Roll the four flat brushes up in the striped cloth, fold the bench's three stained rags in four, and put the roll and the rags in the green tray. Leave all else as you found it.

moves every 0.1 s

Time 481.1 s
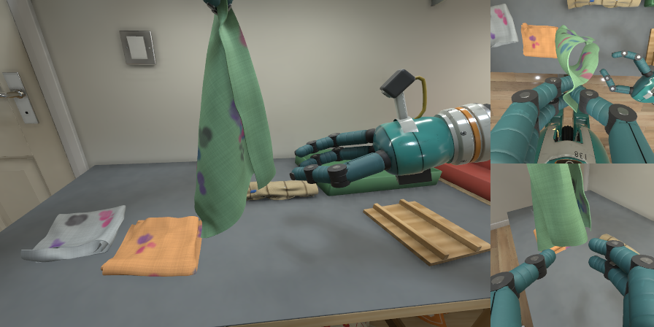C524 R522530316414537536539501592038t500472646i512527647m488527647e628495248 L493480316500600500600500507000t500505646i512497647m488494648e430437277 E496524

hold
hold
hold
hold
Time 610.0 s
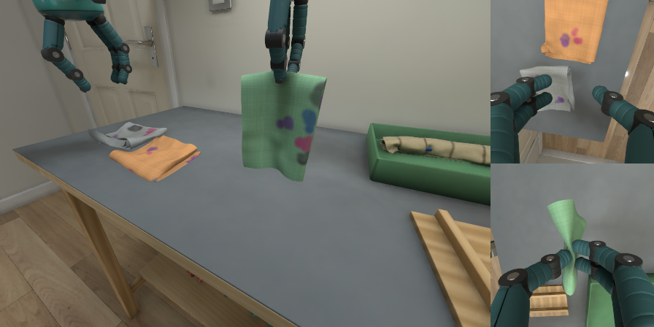C528 R513505331500600500540500591000t500491643i512508645m488509645e556463272 L434509350505599509453511413046t500532645i512469647m488469647e379438292 E532528

hold
hold
E498499
E484496
E455490
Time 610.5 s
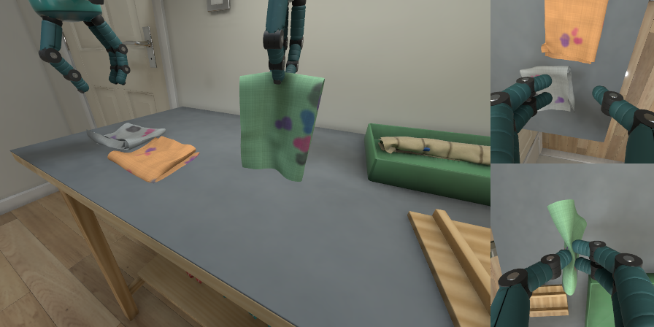C528 R511505331500600500539500592000t500491643i512508645m488509645e555463273 L432509349505599509454511412046t500532645i512469647m488469647e378438290 E531528

E422483
E397478
E389476
E400479
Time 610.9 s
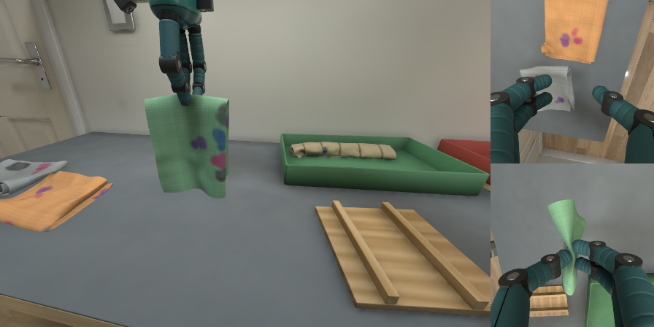C523 R472507328500600500501500600000t500491643i512508645m488509645e534465290 L392511315501599510490510401046t500532645i512469647m488469647e364440240 E509523

E430485
hold
hold
hold
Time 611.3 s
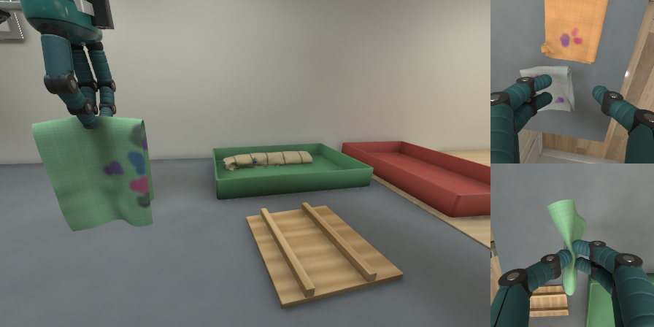C520 R449508318500600500478500597000t500491643i512508645m488509645e519466296 L374512286499599510514511402046t500532645i512469647m488469647e365441207 E495520

hold
hold
hold
R501500501500498500500
R504500507501492501500
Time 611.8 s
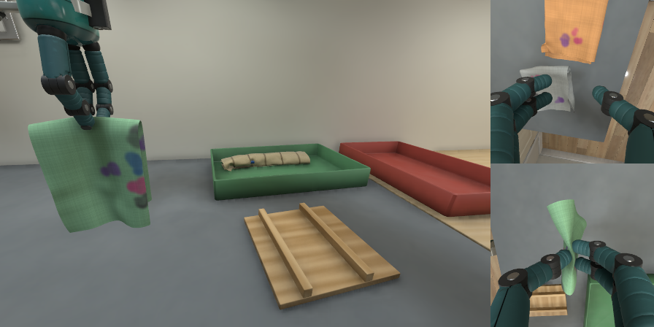C520 R449508318500600500474500597000t500491643i512507645m488509645e518466297 L374512286499599510515511402046t500532645i512469647m488469647e365441207 E495520

R507500513502486502500
R509500516502483502500e513498506
R510500516503482502500e513497507
R510500516503482502500
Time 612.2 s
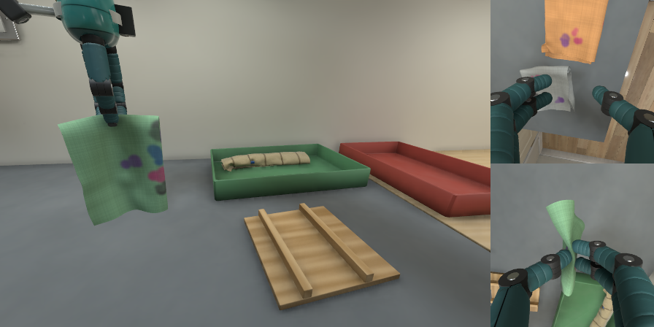C520 R453508325496600504451495587000t500491642i512508645m488509645e523466299 L374512286499599510515511402046t500532645i512469647m488469647e365441207 E495520

R509501516502482501500
R509500516502482501500
R509499516503482502500
R509499516503482502500
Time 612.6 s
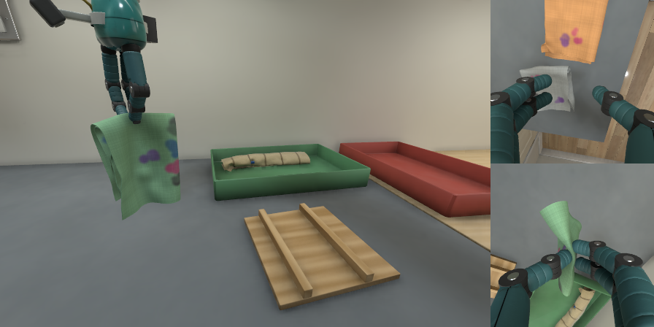C520 R457508332492600506429491570000t500492642i512508645m488509645e528466301 L374512286499599510515510402046t500532645i512469647m488469647e365441207 E495520

R509500516503482502500
R510500516503483502500
R510500515502483502500
R511501515502483502500
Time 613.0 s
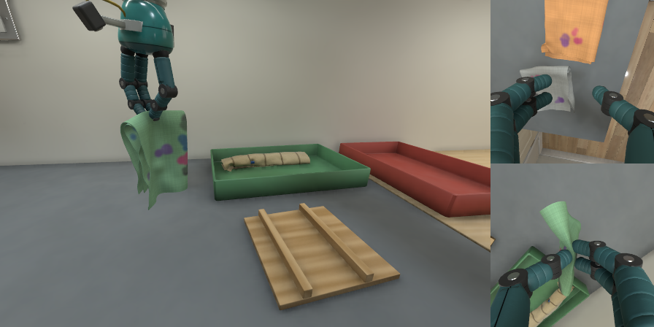C520 R461509339488599506414486549000t500492642i512508645m488509645e533466303 L374512286499599510515511402046t500532645i512469647m488469647e365441207 E495520

R513502514501484502500
R514501514501485503500
R514502514501485503500
R515502514500485503500
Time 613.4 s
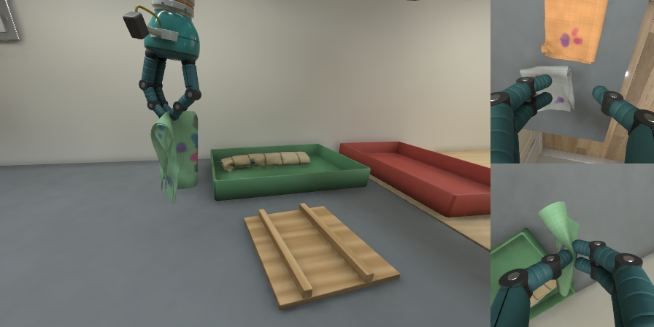C520 R467510345482598504405482527000t500492642i512508645m488509645e539468305 L374512286499599510515511402046t500532645i512469647m488469647e365441207 E495520

R514501514500485503500
R514502514501485503500
R514502514501485503500
R515502515501485503500
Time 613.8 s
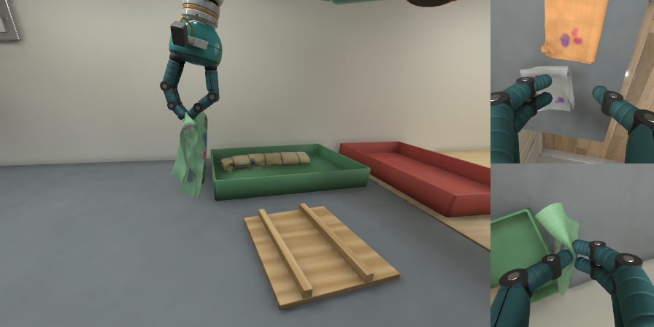C520 R473510351477597500403477505000t500492642i512508645m488509645e544469306 L374512286499599510515511402046t500532645i512469647m488469647e365441207 E495520

R514502514501485503500
R514502514500485503500
R514502514500486502500
R514504509501491502500
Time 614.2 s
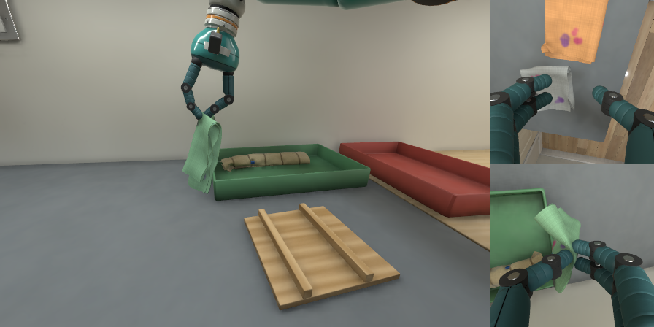C520 R479511357473596495405473484000t500492642i512507645m488509645e545469306 L374512286499599510515511402046t500532645i512469647m488469647e365441207 E495520

R514507505
R515509504500499502500 L500500500
R515510503m500489496e517506502
R515510503499500502500
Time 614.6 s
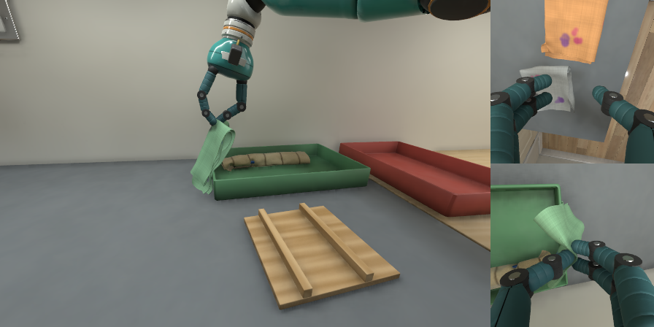C520 R486515359471595495406470483000t500493642i512507644m488507644e551471306 L374512286499599510515510402046t500532645i512469647m488469647e365441207 E495520

R515509503
R515508503500500502500t500513494i500489495m500489495
R515509503500500502500
R514510503499500502500
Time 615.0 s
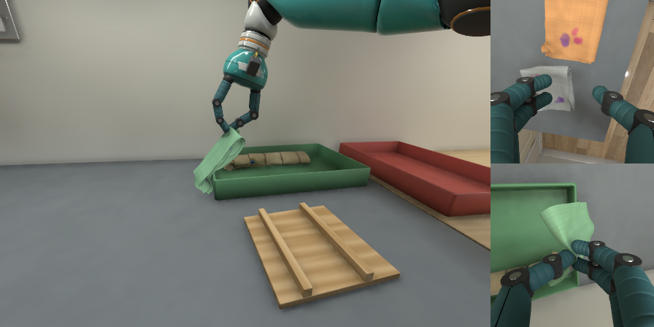C520 R492519360468594494407467483000t500494642i512507644m488506645e558475307 L374512286499599510515511402046t500532645i512469647m488469647e365441207 E495520

R514509504
R514509503500500501500t500513493i500488495m500488495
R514508503500500501500
R514508502500500501500
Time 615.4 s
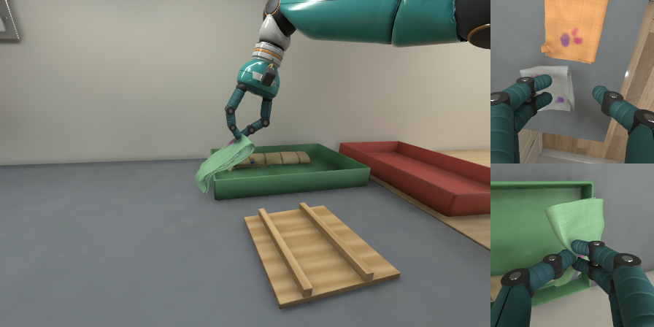C520 R499523361466594494408466483000t500494642i512507645m488506645e563478306 L374512286499599510515511402046t500532645i512469647m488469647e365441207 E495520

R513507502500500501500t500514493
R514508503
R513508503499500501500
R513508503i500488494m500487494
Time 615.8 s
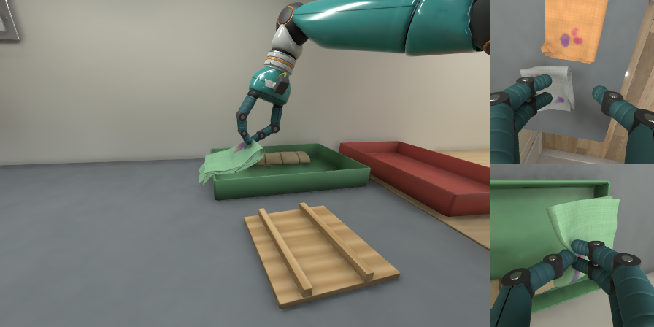C520 R504526362465593493408464483000t500494643i512507645m488506645e567480305 L374512286499599510515511402046t500532645i512469647m488469647e365441207 E495520

R514508502500500501500
R514508502i500487494
R513507502500500501500
R508505502
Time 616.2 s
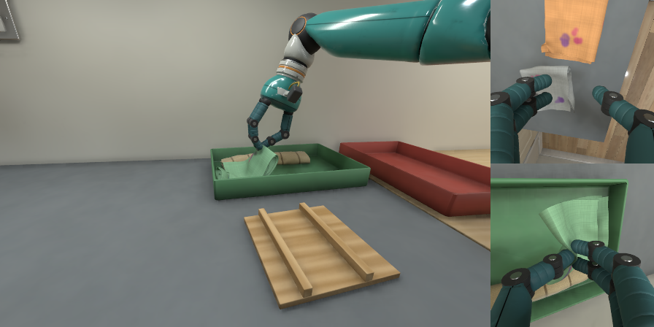C520 R510529363463593493409463483000t500494643i512506645m488506645e571482304 L374512286499599510515511402046t500532645i512469647m488469647e365441207 E495520

hold
hold
hold
hold
hold
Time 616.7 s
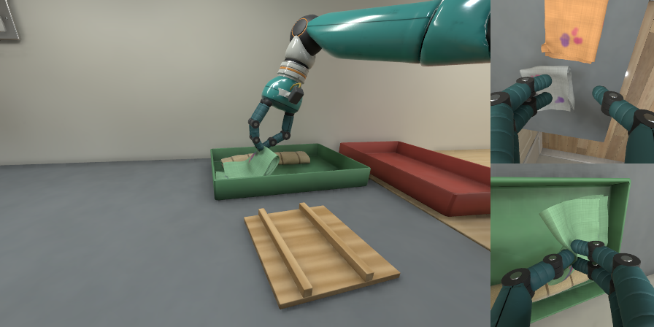C520 R510530363463593493409463483000t500494643i512506645m488506645e571482304 L374512286499599510515511402046t500532645i512469647m488469647e365441207 E495520

hold
hold
hold
hold
hold
hold
hold
Rt500515492
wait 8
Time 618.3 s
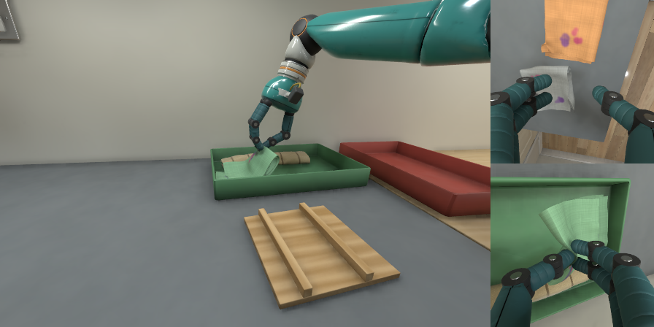C520 R510530363464593493409463483000t500494643i512506645m488506645e571482304 L374512286499599510515511402046t500532645i512469647m488469647e365441207 E495520

hold
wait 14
R504502500
R507505501
R509506502
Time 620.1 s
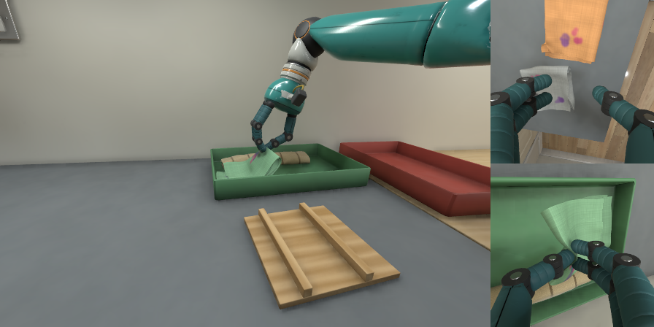C520 R512531364464593493409463483000t500494643i512506645m488506645e572483304 L374512286499599510515511402046t500532645i512469647m488469647e365441207 E495520

R509506501
R508506501
R508506501
R509506502
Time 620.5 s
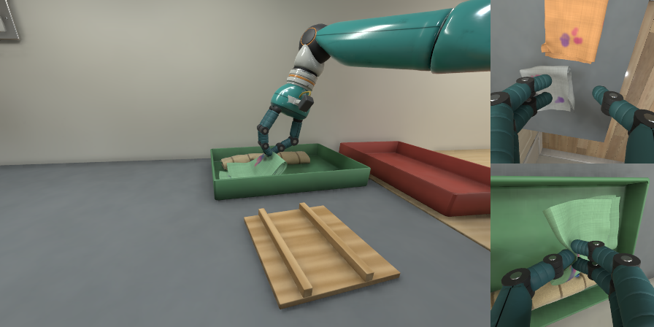C520 R516534364463593493409463483000t500494643i512506645m488506645e574484303 L374512286499599510515511402046t500532645i512469647m488469647e365441207 E495520

R509506502
R508506501
R508507501
R509506501
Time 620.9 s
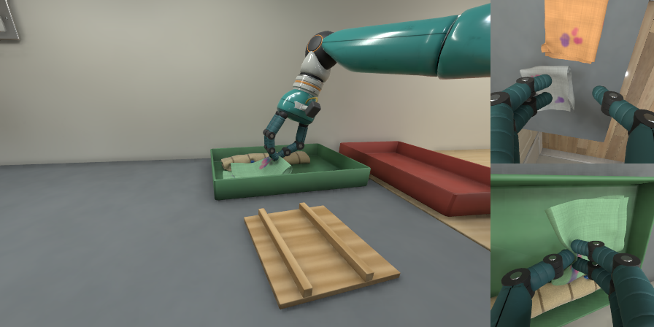C520 R520536364464593493409463483000t500494643i512506645m488506645e576485303 L374512286499599510515511402046t500532645i512469647m488469647e365441207 E495520

R509506502
R510505502
R511504502500500499500e505497499
R512502502500500498500
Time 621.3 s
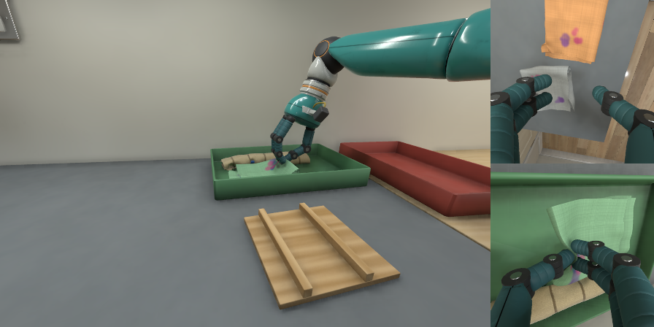C520 R524538365464593493408464483000t500494643i512506645m488506645e578486302 L374512286499599510515511402046t500532645i512469647m488469647e365441207 E495520

R512502502
R512504502500500498500
R512503503501500498500
R512503503
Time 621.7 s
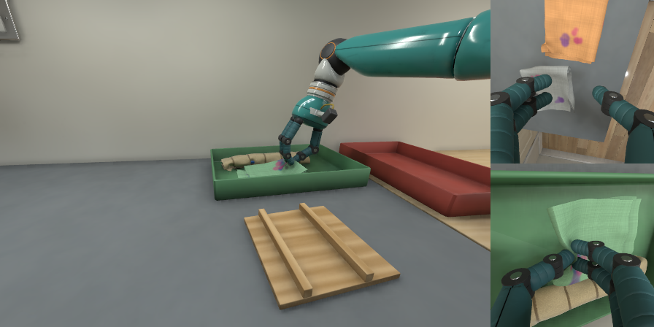C520 R530540366467594494408466483000t500494643i512506645m488506645e579485302 L374512286499599510515510402046t500532645i512469647m488469647e365441207 E495520

R512503502500500499500
R512503502500500498500
R512503502
R512503502500500498500
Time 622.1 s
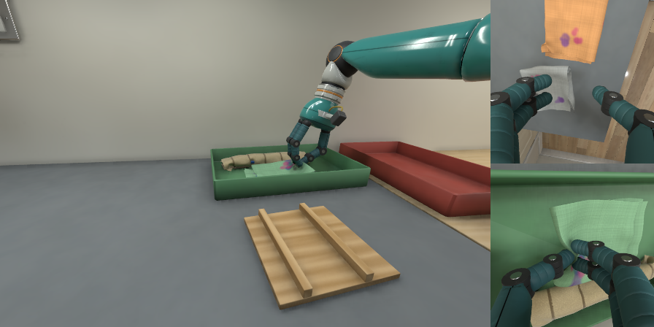C520 R535541367468595494407468483000t500494643i512506645m488506645e581485301 L374512286499599510515511402046t500532645i512469647m488469647e365441207 E495520

R512503503500500498500
R510502503501500498500
R510502502501500498500
R510501502501500497500
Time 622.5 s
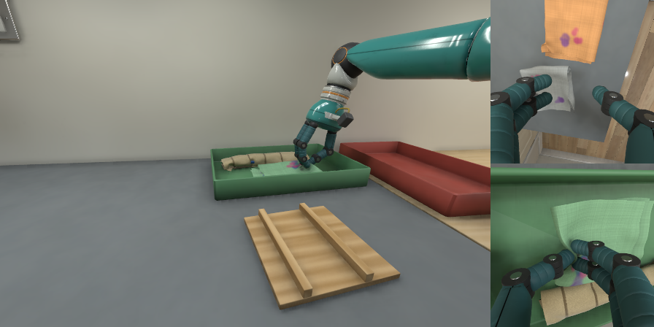C520 R540542368472596495406471482000t500494643i512506645m488506645e582485301 L374512286499599510515511402046t500532645i512469647m488469647e365441207 E495520

R510501502500500497500
R509501502500500497500
R510501502501500497500
R510501502
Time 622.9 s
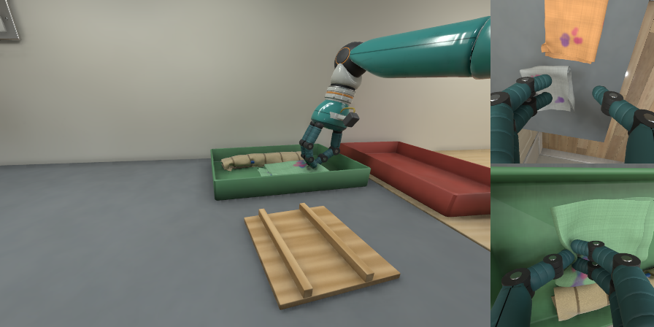C520 R544542369476597496405475482000t500494643i512506645m488506645e583484301 L374512286499599510515511402046t500532645i512469647m488469647e365441207 E495520

R510502501500501498500
R510502502500501497500
R510501502501500497500
R509501502501500497500
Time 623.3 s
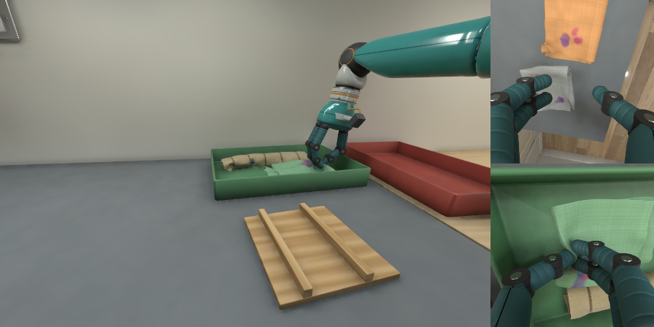C520 R549543370479598497404479483000t500494643i512506645m488506645e584484301 L374512286499599510515511402046t500532645i512469647m488469647e365441207 E495520

R510502502500500497500
R510501502500500497500
R509501501
R506501501
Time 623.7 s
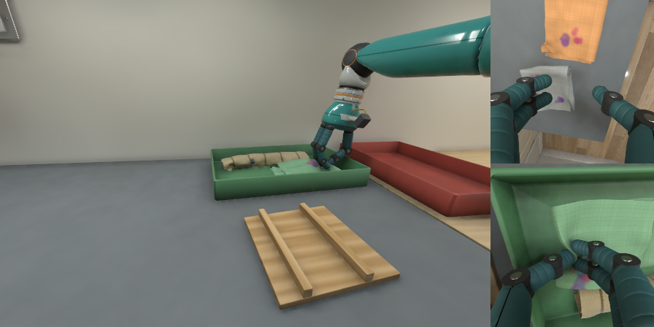C520 R553544370482598497403482483000t500494643i512506645m488506645e584483301 L374512286499599510515511402046t500532645i512469647m488469647e365441207 E495520

R502501501500500499500
R500500500
hold
R500500500
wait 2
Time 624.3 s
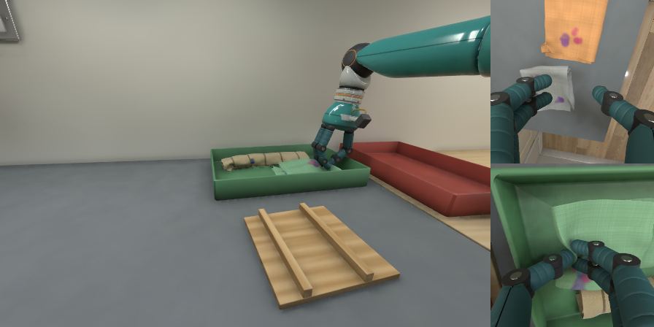C520 R553544371483599497403483483000t500494643i512506645m488506645e584483301 L374512286499599510515511402046t500532645i512469647m488469647e365441207 E495520

R499498500t500513494i500489495m500489495
R498497500t500504498i500497498m500497498
R497497500t500493502i500506501m500506501
R497497499t500491502i500508501m500508501
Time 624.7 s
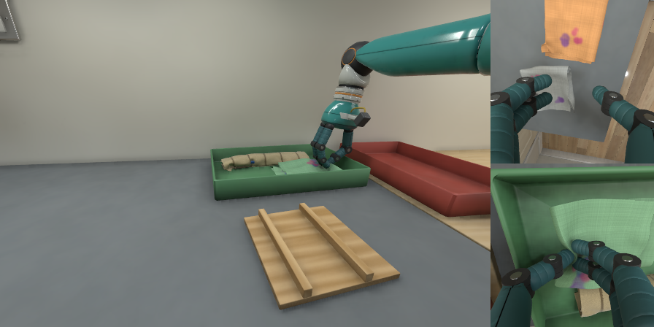C520 R552543370483599497403483483000t500493643i512508645m488508645e584483301 L374512286499599510515511402046t500532645i512469647m488469647e365441207 E495520

R497497499t500481502i500517501m500517501
R498497500i500515501m500515501
R498498500t500490501i500510501m500510501
R498498500
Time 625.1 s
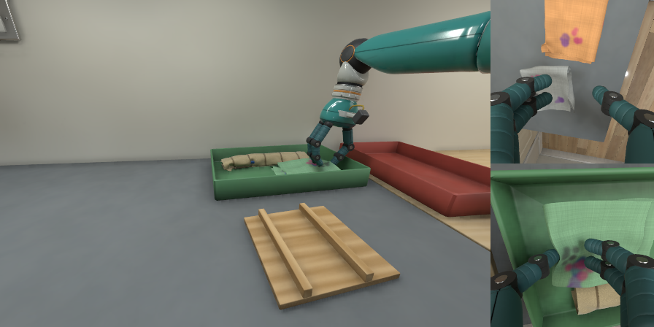C520 R551542370483599497403483483031t500475645i512523646m488523646e584483301 L374512286499599510515511402046t500532645i512469647m488469647e365441207 E495520

R498498499i500501500m500501500
R498497499t500496500i500504500m500504500
R499494499
R499489500501500499500m500504500
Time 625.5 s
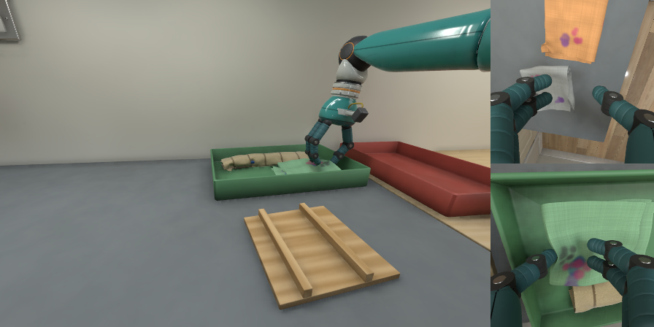C520 R550540370483599497403483482037t500472646i512526647m488526647e584482301 L374512286499599510515510402046t500532645i512469647m488469647e365441207 E495520

R499487499501500498500i500502500
R499488499
R499489499500500499500
R499489499500500499500
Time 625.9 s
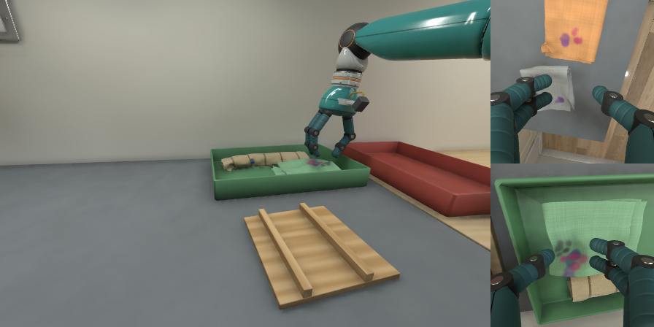C520 R550535370486599498403485482040t500471646i512528647m488528647e585480301 L374512286499599510515511402046t500532645i512469647m488469647e365441207 E495520

R500493500500500499500
R500497500
R500500500
hold
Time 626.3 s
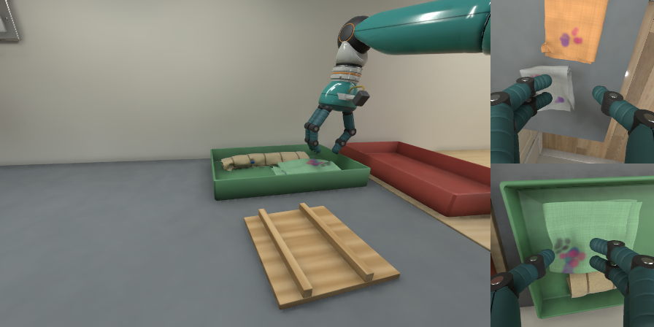C520 R550533370486599498403486482040t500471646i512528647m488528647e585479301 L374512286499599510515510402046t500532645i512469647m488469647e365441207 E495520

R501499500t500496500i500504500m500504500e501495500 L501501500500501500500
R509490498499500501500t500490500i500510500m500510500e508492498 L507507499
R518481497499500503500 L514513497500502500500
R521478496499500504500 L517515496
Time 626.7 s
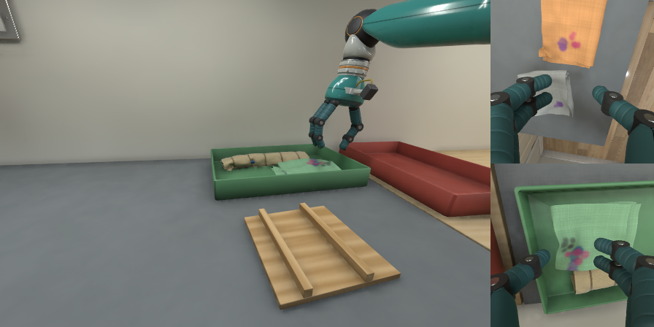C520 R554528369484599497403484483054t500464646i512535647m488535647e588476301 L377515285499599510513510401046t500532645i512469647m488469647e365441207 E495520

R521476497500500504500 L518515497500502500500
R521477497499500503500 L517517497
R521477496499500503500 L517517497500502500500
R521477496499500504500 L517516496500502500500
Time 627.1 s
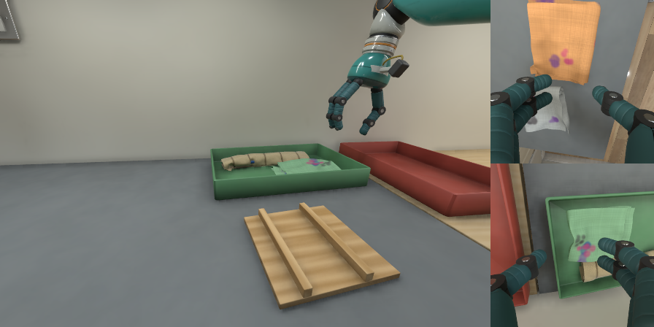C520 R563518367479598496404479483059t500461646i512538647m488538647e595472298 L385522284499599510510510401046t500532645i512469647m488469647e364441209 E495520

R521477496499500504500 L517515496500502500500
R521477497499500503500 L517515497500502500500
R519479497499500503500 L516515497
R512487498 L510509498500501500500
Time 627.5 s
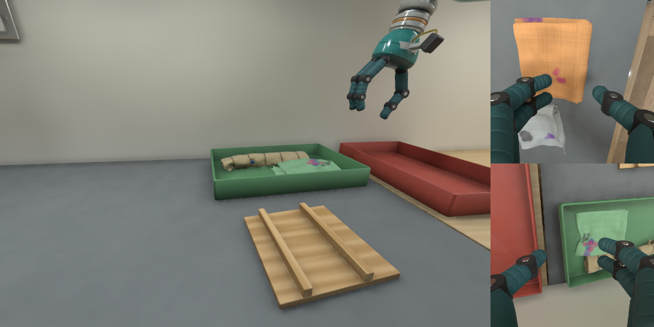C520 R572508366474596495405473483059t500461646i512538647m488538647e598467296 L392529282499599510508510401046t500532645i512469647m488469647e364442213 E495520

L504503499
hold
hold
E501500
E517500
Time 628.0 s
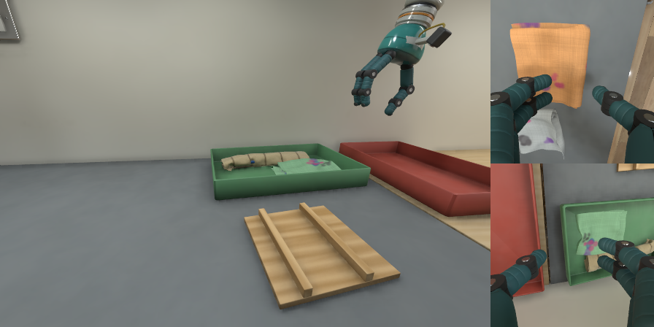C520 R573507366473596495405473483059t500461646i512538647m488538647e598467296 L393529282499599510507510401046t500532645i512469647m488469647e364442214 E495520

E546500
E580500
E610500
E627500
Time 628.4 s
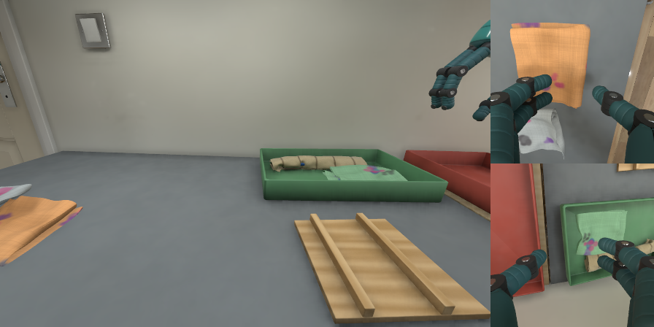C520 R608507340473596503404473510059t500461646i512538647m488538647e614467266 L412529309502599510479510403046t500532645i512469647m488469647e365442252 E511520

E630500
E616500
E588500
E552500
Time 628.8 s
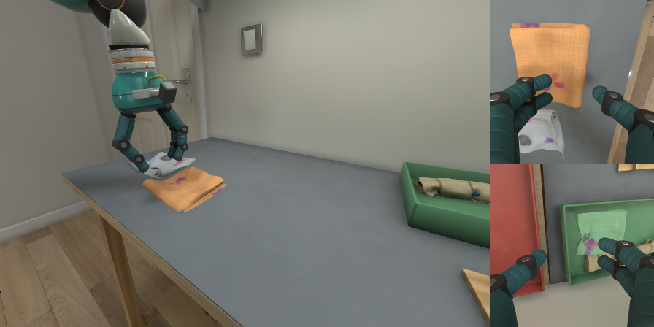C520 R649507271478596516422473556059t500461646i512538647m488538647e618467204 L464529342507599508434510426046t500532645i512469647m488469647e395442315 E541520

hold
hold
hold
hold
